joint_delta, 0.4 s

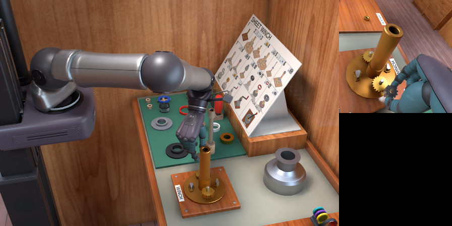R joints 38 79 59 99 95 -96 17, 456 -80 95, 15 -14 -98, -71 -70 -1, 10, tips 15 27 124, 15 62 126, 7 44 63, -10 42 56, -22 41 51. Torso joints 801. Base. Camera 206 -1041 954, 14 81 -57, 98 -19 -3

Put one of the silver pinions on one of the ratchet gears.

R533499477499480519478490t501513497i502490497m500500500r500500500l501500501 B500500500
